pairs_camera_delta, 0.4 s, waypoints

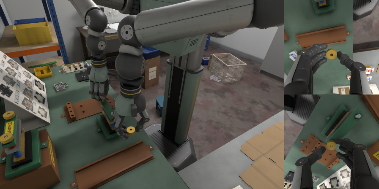R -176 3 765, -2 84 55, -28 52 -81, 36, tips 0 -26 144, 23 17 144, 0 29 147, -23 19 145. L -37 115 567, -3 82 57, 97 -11 22, 26, tips 0 22 145, 23 -20 147, 0 -21 147, -23 -20 147. Base. Camera 600, 0 -81 -58

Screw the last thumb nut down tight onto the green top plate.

R: position x=-20 y=-67 z=+26 rotation rx=+0.1 ry=-19.8 rz=-14.3 grip=+32 thumb thumb_x=+0 thumb_y=-18 thumb_z=+1 index index_x=+0 index_y=+24 index_z=+2 middle middle_x=+0 middle_y=+17 middle_z=+0 ring ring_x=+0 ring_y=+22 ring_z=+2 | L: position x=-30 y=-23 z=+32 rotation rx=-0.2 ry=-6.7 rz=-4.7 grip=-4 thumb thumb_x=+0 thumb_y=-1 thumb_z=-1 index index_x=+0 index_y=+1 index_z=+0 middle middle_x=+0 middle_y=+2 middle_z=-1 ring ring_x=+0 ring_y=+1 ring_z=+0 | base forward=-1 left=+0 turn_left=+0.0
